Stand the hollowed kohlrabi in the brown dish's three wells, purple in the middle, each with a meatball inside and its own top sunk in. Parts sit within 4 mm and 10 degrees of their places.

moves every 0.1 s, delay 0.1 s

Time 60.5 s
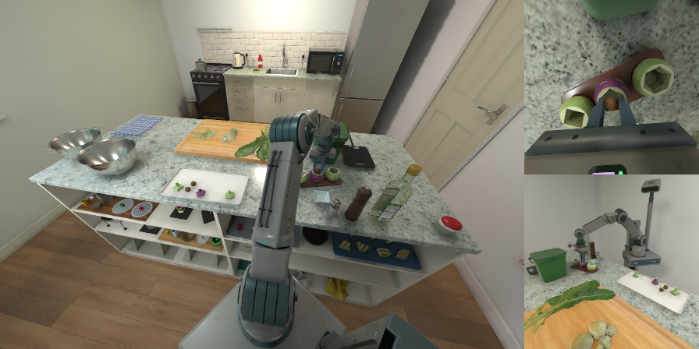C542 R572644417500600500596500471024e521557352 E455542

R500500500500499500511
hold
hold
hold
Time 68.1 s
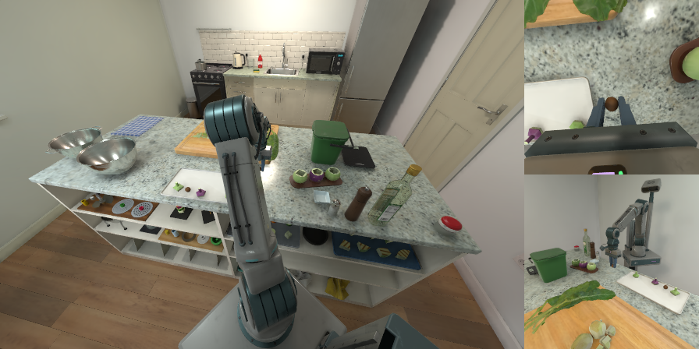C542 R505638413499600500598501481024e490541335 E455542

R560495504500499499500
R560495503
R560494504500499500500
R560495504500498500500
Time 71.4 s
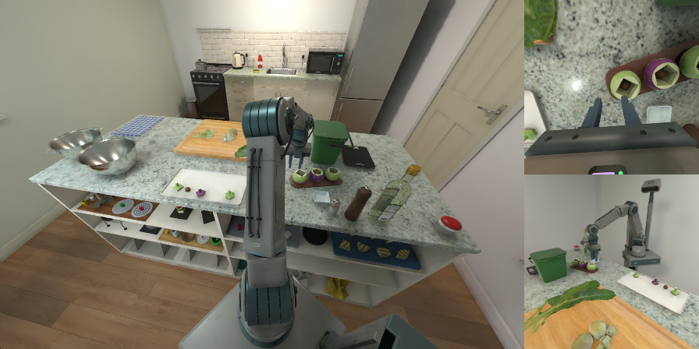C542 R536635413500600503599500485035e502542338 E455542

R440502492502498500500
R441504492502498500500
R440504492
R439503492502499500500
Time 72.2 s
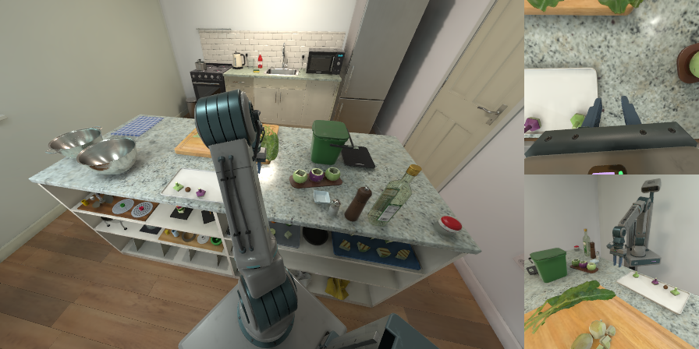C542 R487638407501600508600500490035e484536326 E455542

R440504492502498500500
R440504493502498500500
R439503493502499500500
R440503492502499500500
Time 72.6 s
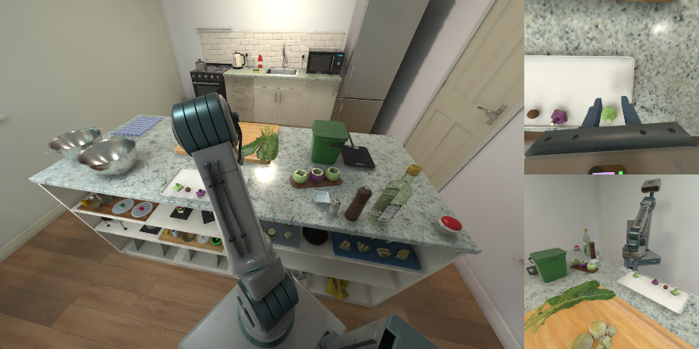C542 R462639404501599511600500492035e475537323 E455542

R440504492502498500500
R440505492503498500500
R440504492
R440504492502499500500
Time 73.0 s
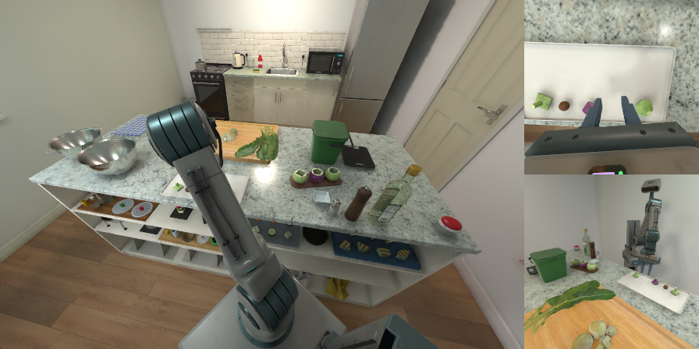C542 R438641401501599514600500494035e464541321 E455542

R441504492502498500500
R446506493502498500500
R454508494502499500500
R470510497
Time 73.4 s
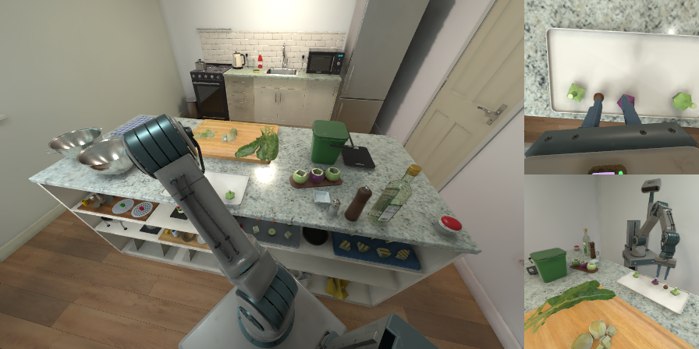C542 R416643398501599516600500496035e454547320 E455542

R484510498501499501500
R495506500
hold
hold
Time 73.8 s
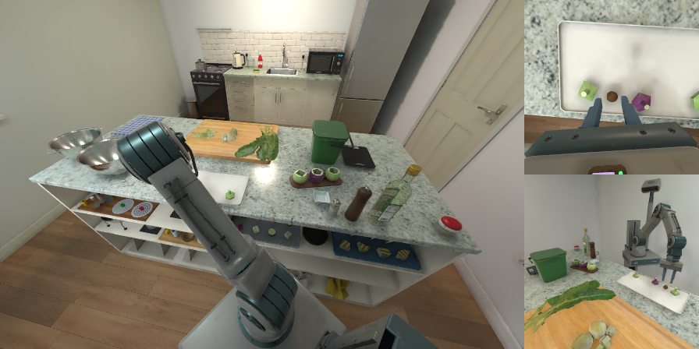C542 R412646397500598517600500497035e451549320 E455542

R500500500
hold
R500506500500500500496
R501515500
R501523500500500499500
R501526501
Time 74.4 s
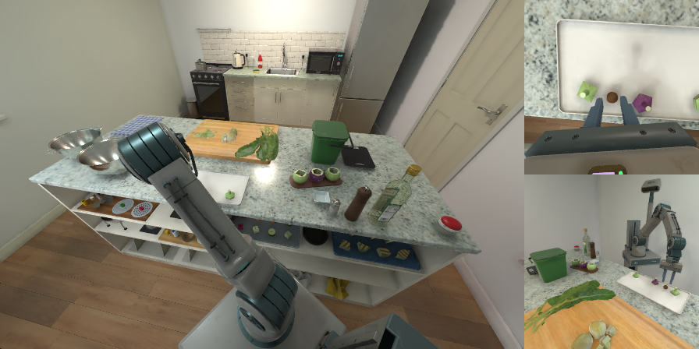C542 R412650397500599517600500497031e450550321 E455542

R500522500
R501515500
R501507500
hold
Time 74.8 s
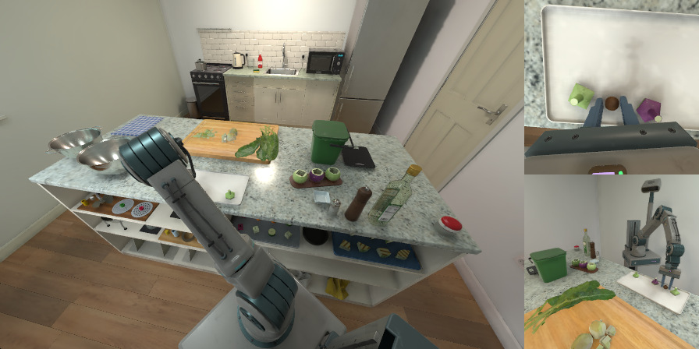C542 R412657398501598517600499497031e448553323 E455542

hold
R500500500
hold
R500500500500500500497
R500500500500500500496
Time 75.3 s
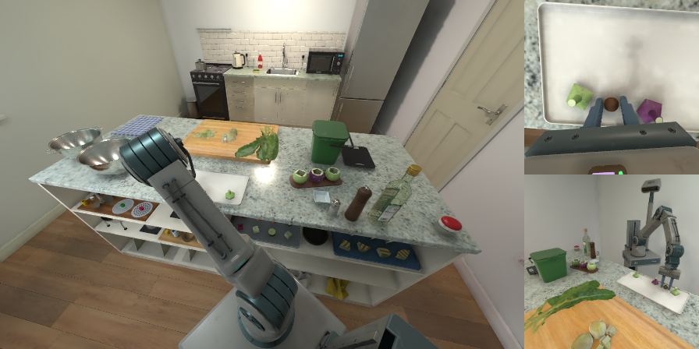C542 R412658398501598517600499497029e448553323 E455542

hold
R500500500500500500497
hold
hold
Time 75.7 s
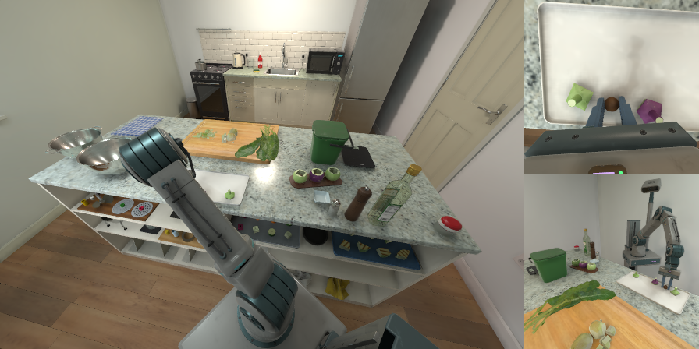C542 R412658398501598517600499497024e448553323 E455542

R500498500
R500491500
R503482501
R517474505500501500500
R534471510500502500500
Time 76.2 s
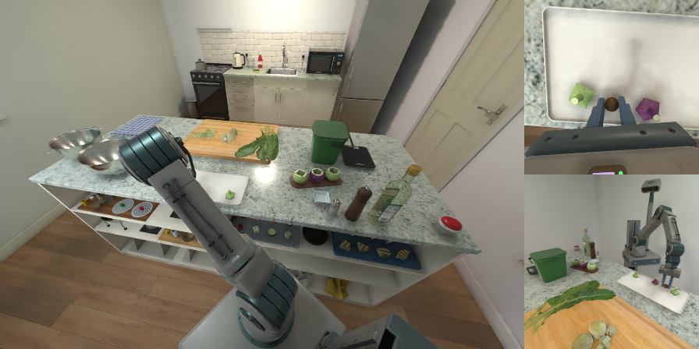C542 R413653398501598517600499497024e451550322 E455542

R549477514500502500500
R555485515500502500500
R558492516
R559494516500502500500
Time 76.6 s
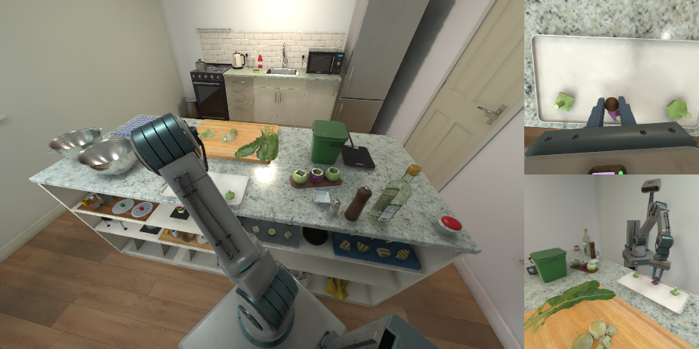C542 R432645403501598518600500494024e462543323 E455542

R560495515500502500500
R559496514500502500500
R559496514500502500500
R559495514
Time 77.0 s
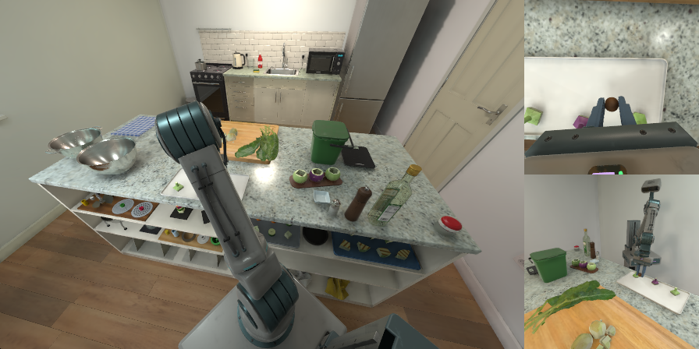C542 R456643409501598518600500492024e472540326 E455542

R560495513500502500500e521497507
R560495511500502499500
R560496510500502499500
R560495510500502500500
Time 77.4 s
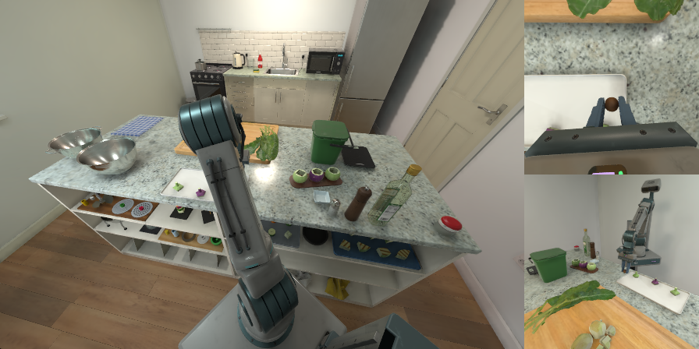C542 R481641414502598518599499489024e481538329 E455542

R561495509500502500500
R560495508500502500500
R560495507
R560495507500502500500
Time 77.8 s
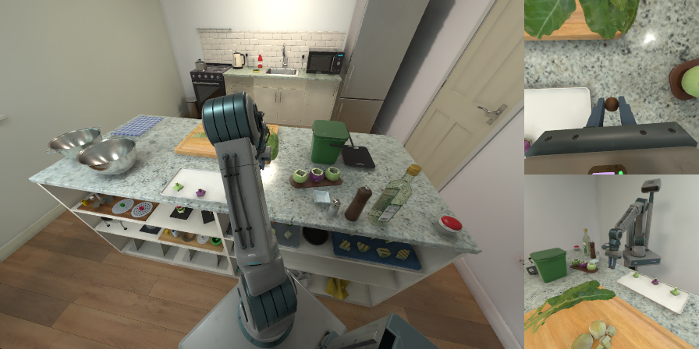C542 R505639417503598518599500486024e492538332 E455542

R561496505
R560496504500502500500
R561496503500502500500
R561495503500502500500
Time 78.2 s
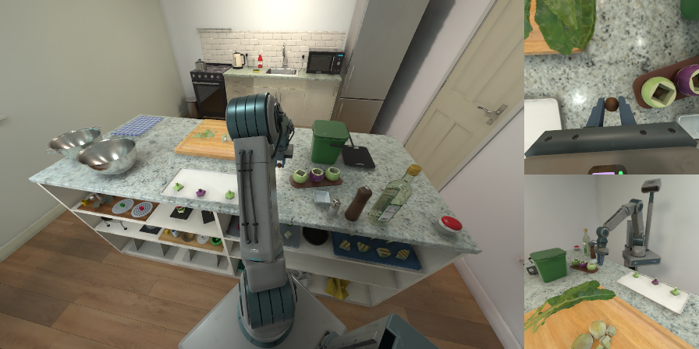C542 R530637419503598517599500484024e502540336 E455542

R561495502500502499500
R560496501500502499500
R560496500500502500500
R561496500
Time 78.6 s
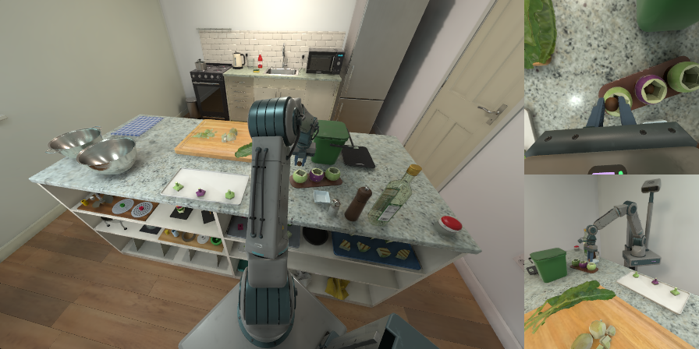C542 R554636420504598517598499481024e513544341 E455542

R561495500500502500500
R560495499
R558497498500502500500
R555500498
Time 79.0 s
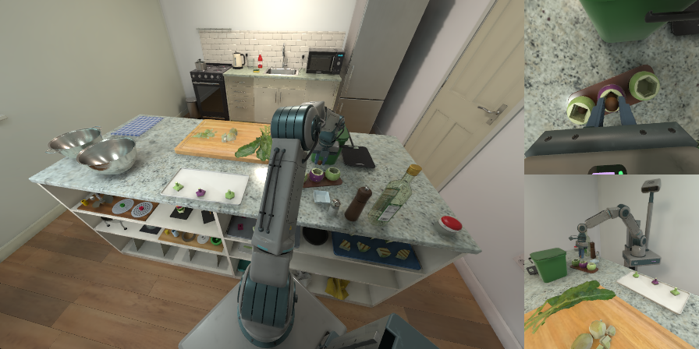C542 R579634419504599517598500479024e526551345 E455542

R541505499
R524508500501501499500
R509506500
hold
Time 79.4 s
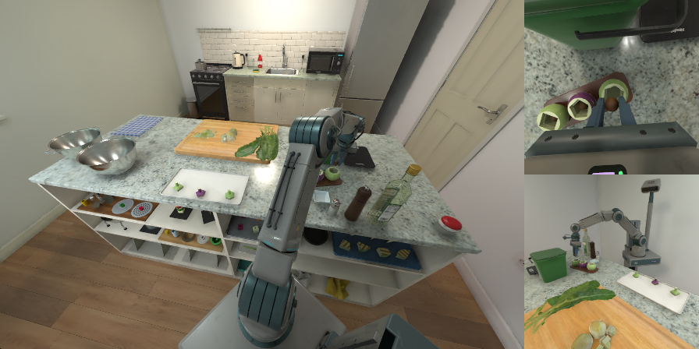C542 R594636419504598517597500478024e534556347 E455542

hold
R500500500
hold
R499505500
R498514500
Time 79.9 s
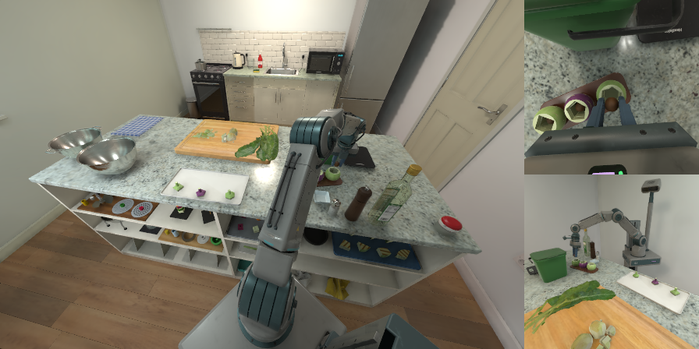C542 R594636419505598518597499477024e534556347 E455542

R498519500
R499516500
R500509500
R500506500
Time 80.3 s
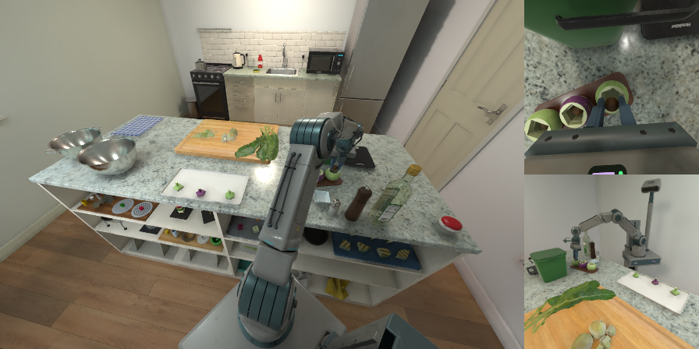C542 R593642419505598518597499477024e534557348 E455542

R500504500
R500503500
hold
hold
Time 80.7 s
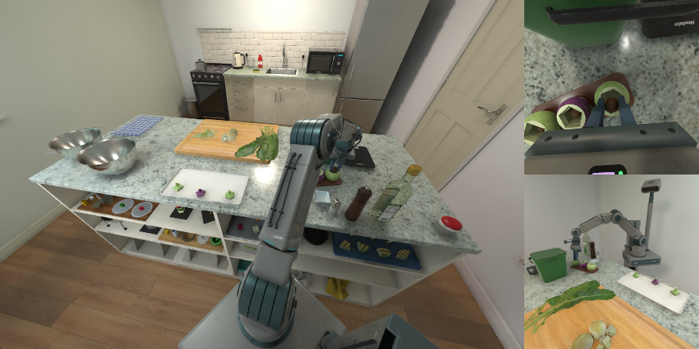C542 R593644419505598518597499477024e534558348 E455542

hold
R500499500500500500533
hold
hold
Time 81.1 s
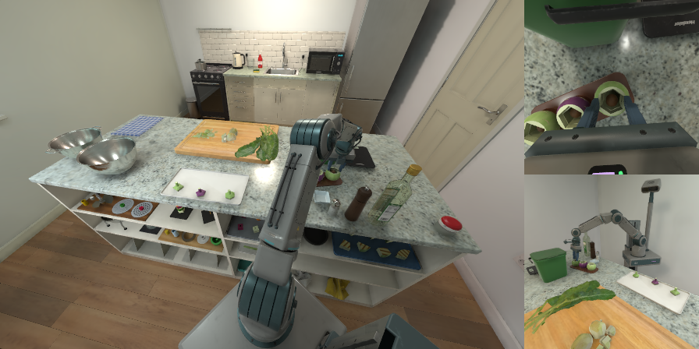C542 R593644419505598518597499477057e534558348 E455542

hold
R500497500
R500490500
R493482498499500500500
R480475496
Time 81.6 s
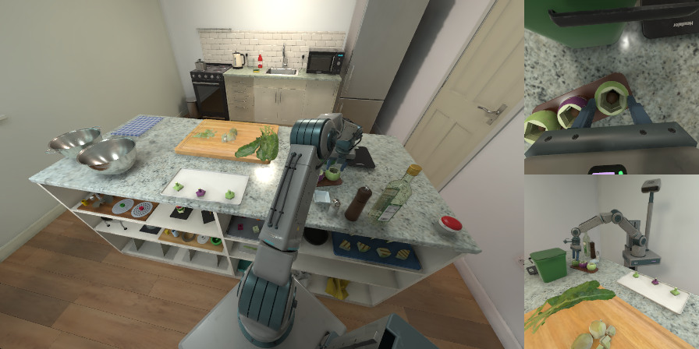C542 R593641419505598517597499477057e533556347 E455542

R464476494499499501500
R450484491498499501500
R443495490497499501500
R439500490
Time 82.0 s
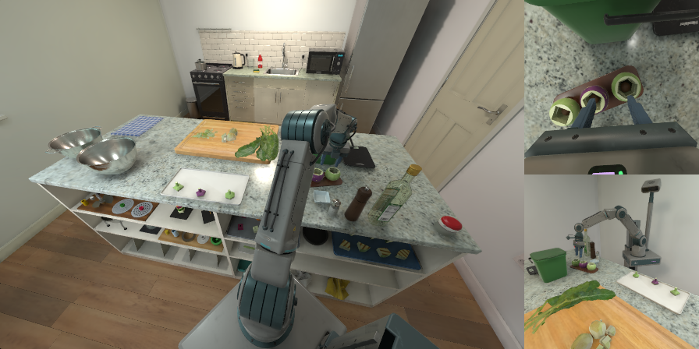C542 R578634416503599515598500478057e522547342 E455542

R440502490498499500500
R440503490498499500500
R440504490498498501500
R440503490498499501500e471488486
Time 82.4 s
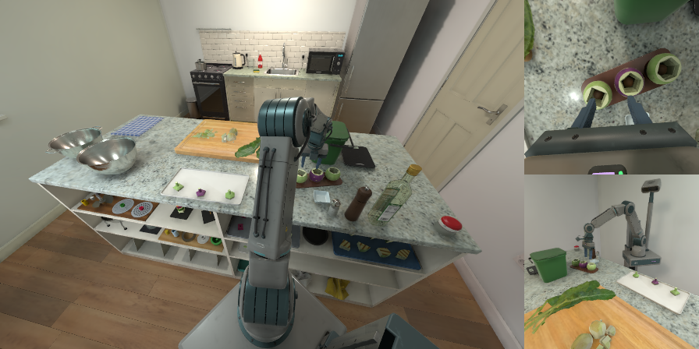C542 R553635412503599513598499480057e510540335 E455542

R440502490498499501500
R439503490498499500500
R440503490498499500500
R440503490498499501500
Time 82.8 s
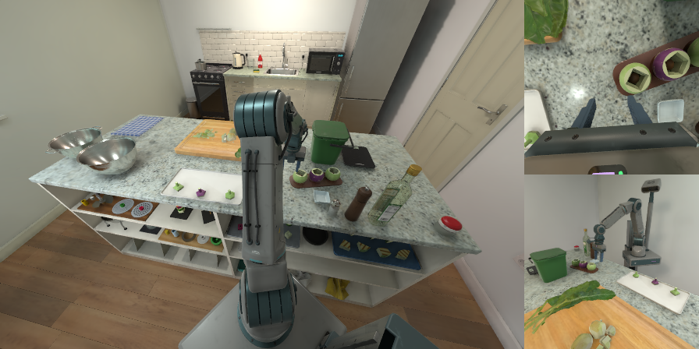C542 R529636408502599511598500481057e499536330 E455542

R440503490498499501500
R440504490498499501500
R440503490498499500500
R440503490498498500500
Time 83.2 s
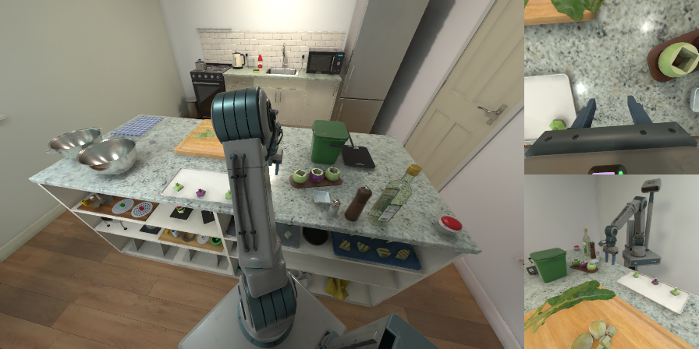C542 R504638404501600508598500483057e490534325 E455542

R440503490498498501500
R440503490498499501500
R440503490498499501500
R439504490498499500500
